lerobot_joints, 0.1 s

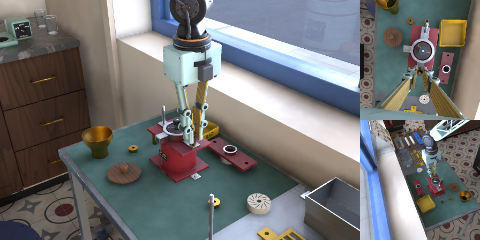R joints 50 45 89 0 46 40, 590 -653 143, 0 0 -100, 100 1 0, 17. Torso joints 163. Base. Camera 67 -1357 677, 49 72 -49, 82 -57 -2
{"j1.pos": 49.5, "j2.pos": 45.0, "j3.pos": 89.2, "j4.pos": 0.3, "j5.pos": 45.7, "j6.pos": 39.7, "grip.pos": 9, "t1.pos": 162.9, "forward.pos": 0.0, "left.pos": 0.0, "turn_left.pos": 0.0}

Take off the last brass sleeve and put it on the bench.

{"j1.pos": 49.5, "j2.pos": 44.7, "j3.pos": 89.1, "j4.pos": 0.3, "j5.pos": 46.1, "j6.pos": 39.7, "grip.pos": 0, "t1.pos": 162.9, "forward.pos": 0.1, "left.pos": 0.0, "turn_left.pos": 0.0}
